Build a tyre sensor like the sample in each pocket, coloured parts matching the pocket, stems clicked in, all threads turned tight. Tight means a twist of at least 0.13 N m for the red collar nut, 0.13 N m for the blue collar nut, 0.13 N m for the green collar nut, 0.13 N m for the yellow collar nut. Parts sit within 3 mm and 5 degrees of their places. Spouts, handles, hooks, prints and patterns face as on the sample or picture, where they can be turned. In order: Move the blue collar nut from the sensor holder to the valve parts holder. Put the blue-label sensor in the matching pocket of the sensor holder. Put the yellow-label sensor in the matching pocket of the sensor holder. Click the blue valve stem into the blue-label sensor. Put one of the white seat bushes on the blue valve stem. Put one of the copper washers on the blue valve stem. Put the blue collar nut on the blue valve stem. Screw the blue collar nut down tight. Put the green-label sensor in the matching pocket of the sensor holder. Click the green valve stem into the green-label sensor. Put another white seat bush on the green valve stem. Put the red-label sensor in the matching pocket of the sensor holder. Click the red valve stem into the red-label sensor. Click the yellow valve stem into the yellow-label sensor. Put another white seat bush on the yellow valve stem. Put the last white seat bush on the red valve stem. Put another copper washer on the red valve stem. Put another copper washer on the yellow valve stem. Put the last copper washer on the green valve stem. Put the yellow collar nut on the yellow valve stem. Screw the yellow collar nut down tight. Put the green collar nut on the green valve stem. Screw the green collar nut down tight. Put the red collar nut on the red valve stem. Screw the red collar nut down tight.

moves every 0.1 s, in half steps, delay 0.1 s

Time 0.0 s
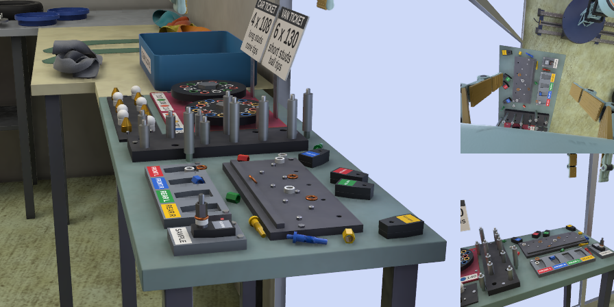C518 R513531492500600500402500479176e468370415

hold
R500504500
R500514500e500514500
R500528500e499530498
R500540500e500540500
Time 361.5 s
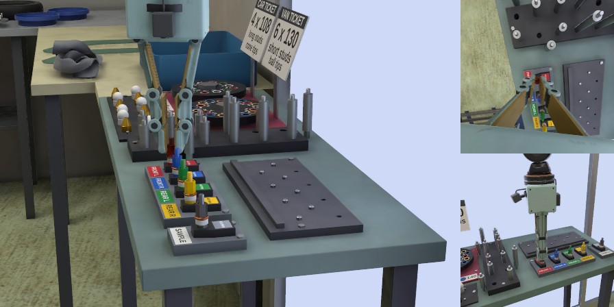C518 R483587544500600500600500492016e457429455

hold
hold
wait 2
R500500500500466500500
R500500500500432500500
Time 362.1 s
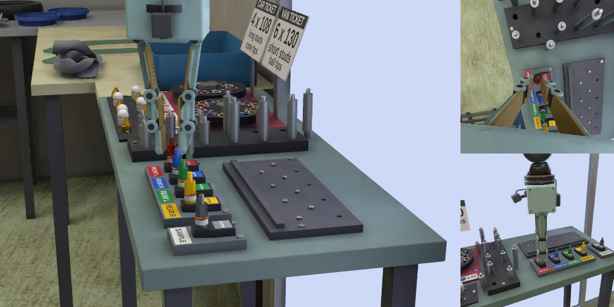C518 R483587544500600500600500491023e457429455

R500500500500420500500
R500500500500420500500
R500500500500420500500
R500500500500420500500
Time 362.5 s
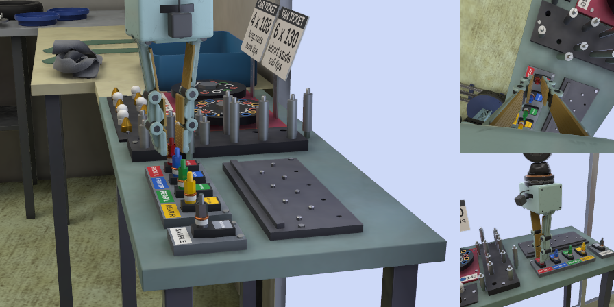C518 R483587544500600500585500553023e457429455

R500500500500420500500
R500500500500422500500
R500498500500422500500
R500498500500420500500
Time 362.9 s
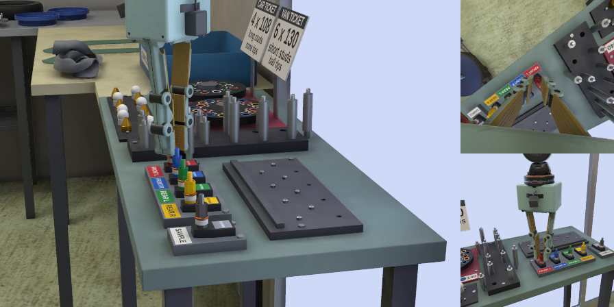C518 R483587544500600500539500592023e457429455

R500500500500420500500
R500502500500422500500
R500500500500422500500
R500498500500420500500
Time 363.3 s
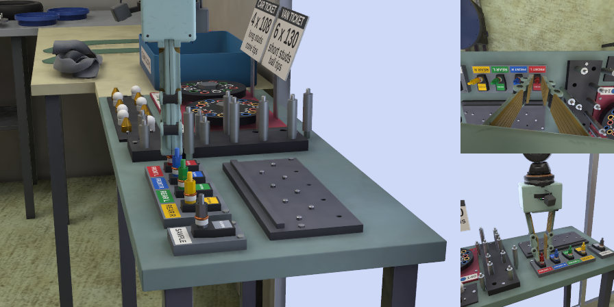C518 R483587544500600500486500599023e457429455

R500500500500420500500
R500500500500420500500
R500500500500420500500
R500500500500422500500
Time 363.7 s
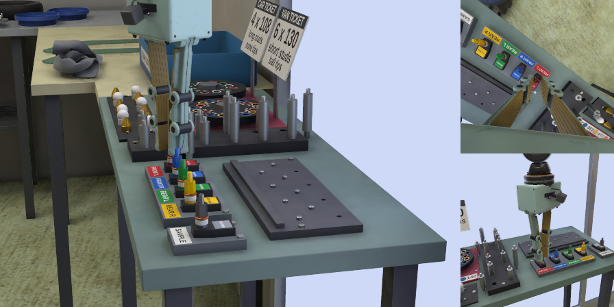C518 R483587544500600500425500567023e457429455

R500500500500422500500
R500500500500420500500
R500500500500420500500
R500500500500420500500
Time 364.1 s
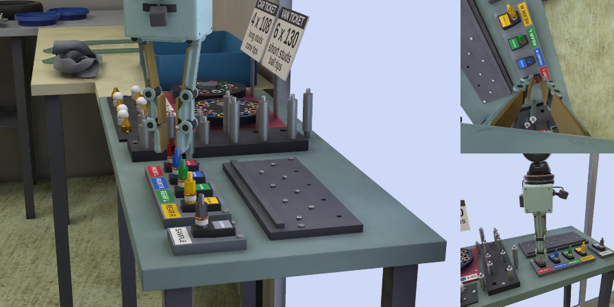C518 R483587544500600500401500511023e457429455

R500500500500420500500
R500500500500422500500
R500500500500422500500
R500500500501420502500
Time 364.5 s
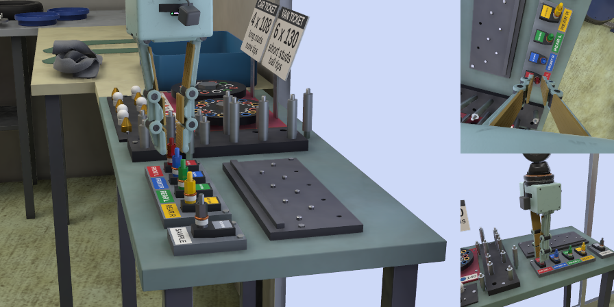C518 R483587544500600500409500459023e457430455

R500500500501420502500
R502500499502422499500
R500498500502422499500
R500498500500420500500
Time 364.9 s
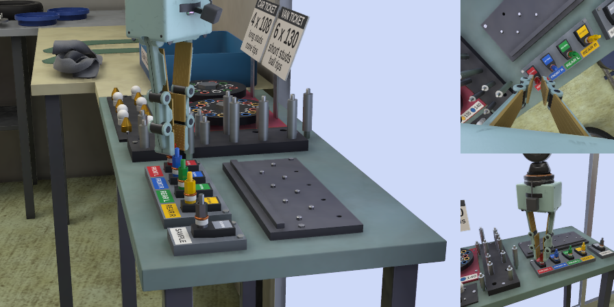C518 R483587544500600500457500410023e457429454

R500500500500420500500
R500500500500420500500
R500500500500420500500
R500500500500426500487
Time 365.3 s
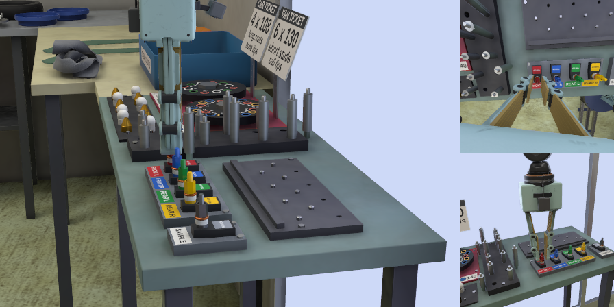C518 R483587544500600500517500402023e458429454

R500500500500454500500
R500500500500482500500
R500500500500494500500
hold
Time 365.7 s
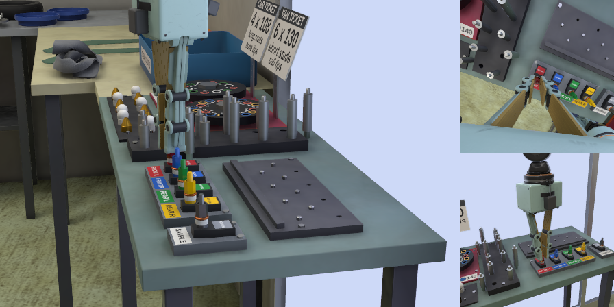C518 R483587544500600500546500411013e458429455

hold
hold
hold
R500500500500536500500
R500500500500570500500
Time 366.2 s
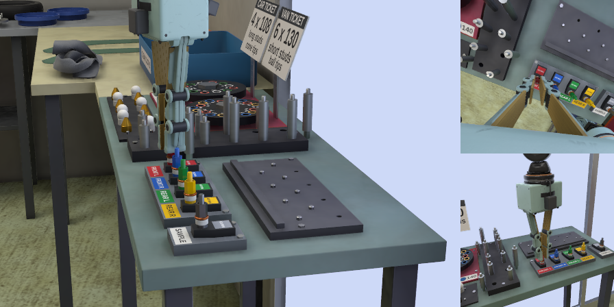C518 R483587544500600500546500411013e458429454

R500500500500580500500
R500500500500580500500
R500500500500580500500
R500500500500580500500
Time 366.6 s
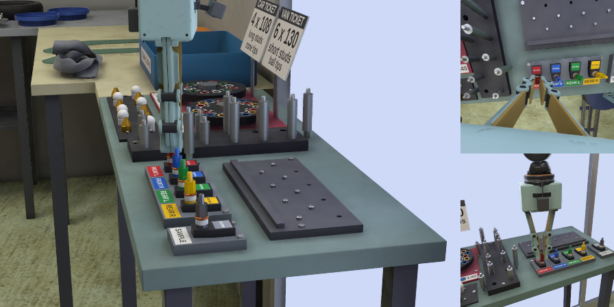C518 R483587544500600500490500400013e458429454

R500500500500580500500
R500502500498578501500
R500502500498578501500
R500502500500580500500
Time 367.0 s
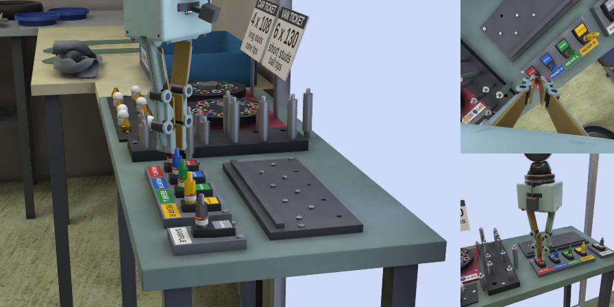C518 R483587544500600500429500430013e457429454

R499502498500580500500
R500502500498580501500
R500502500498580501500
R500502500498578501500
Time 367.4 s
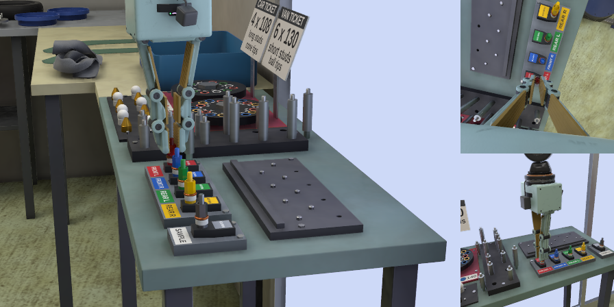C518 R483587544500600500401500484013e457429454

R500502500500578500500
R500502500500580500500
R500502500500580503500
R500502500500580503500
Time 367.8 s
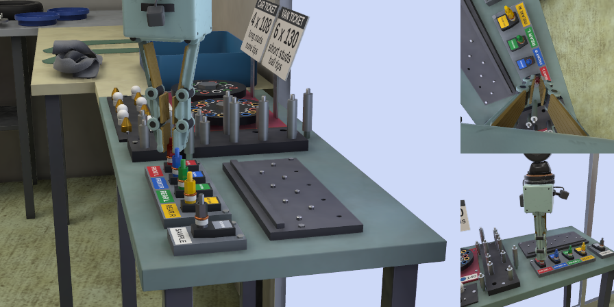C518 R483587544500600500410500544013e457429454

R500502500500580500500
R500502500500580500500
R500502500500580503500
R500502500500578503500
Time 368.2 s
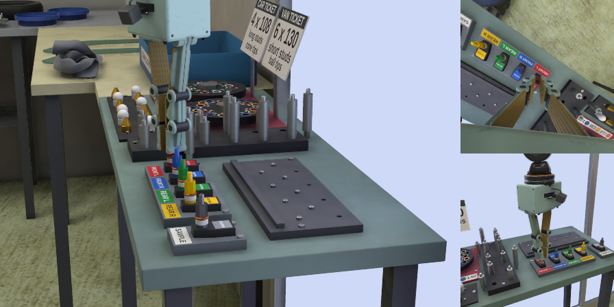C518 R483587544500600500453500588013e457429454

R500502500500578500500
R500502500500580500500
R500502500500580500500
R500502500500580503500
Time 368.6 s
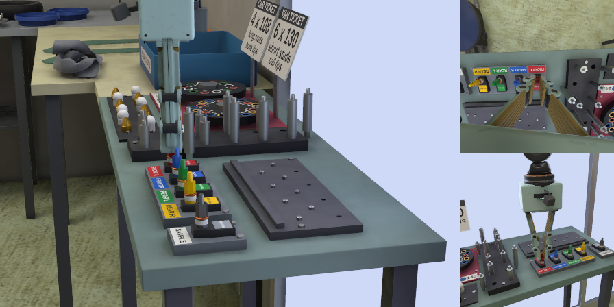C518 R483587544500600500504500600013e457429454

R500502500501580502500
R500502500500580500500
R500502500500578500500
R500502500500580500500
